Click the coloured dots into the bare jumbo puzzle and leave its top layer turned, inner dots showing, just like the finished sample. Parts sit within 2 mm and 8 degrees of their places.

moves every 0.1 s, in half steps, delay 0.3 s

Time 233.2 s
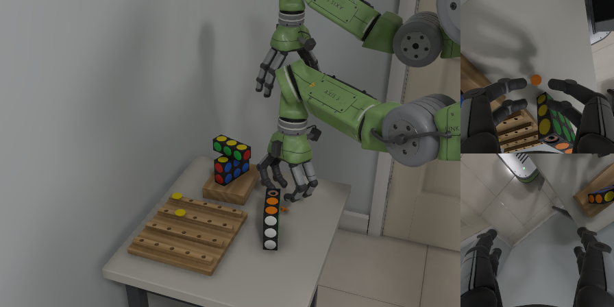C532 R533640559500600500413500451126t518426647i518574647m482574647r482426647e597601523 L526675492490598486566496425030t518523631i518477631m482477630r482523631e573605436

L500502496463486542500
L501518498471490535500
L501530498479494526500
L502532496489498515500
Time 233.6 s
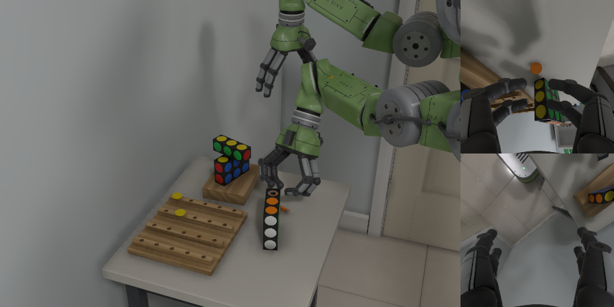C532 R533640559500600500413500451126t518426647i518574647m482574647r482426647e597601523 L524673490467583456575496434030t518523631i518477631m482477630r482523631e573604447

L501526498
L501516498
hold
L501500498
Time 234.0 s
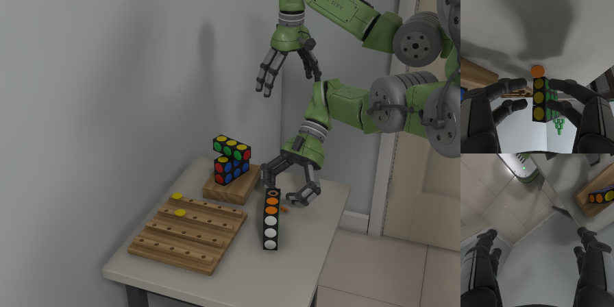C532 R533640560500600500413500451126t518426647i518574647m482574647r482426647e597601523 L524677490455567441579499439030t518523631i518477631m482477630r482523631e572605459

hold
L501500498
hold
hold
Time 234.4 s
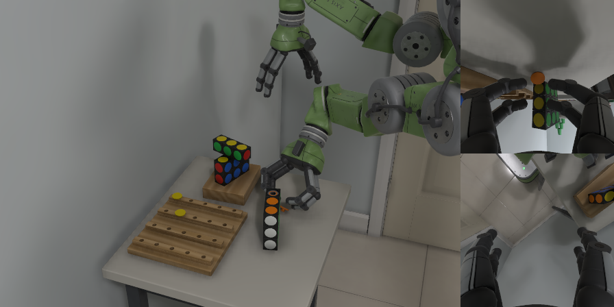C532 R533640559500600500413500451126t518426647i518574647m482574647r482426647e597601523 L524680490454567441579500439030t518523631i518477631m482477630r482523631e572606459

L500502496501506498500
L498504495503514499500
L496506494503518499500
L496506494502516501500
L498502495500510500500
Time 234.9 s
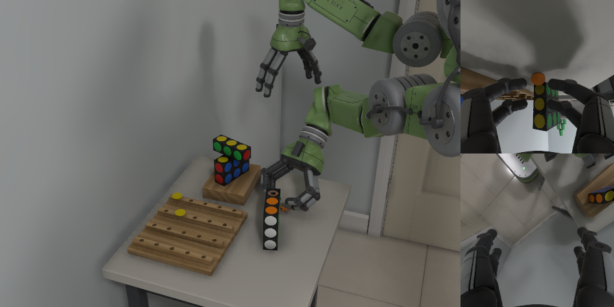C532 R533640560500600500413500451126t518426647i518574647m482574647r482426647e597601523 L523680490453567443577499436030t518523631i518477631m482477630r482523631e572606458

L499500497
hold
hold
L501500498t500496500i500503500m500503500r500497500
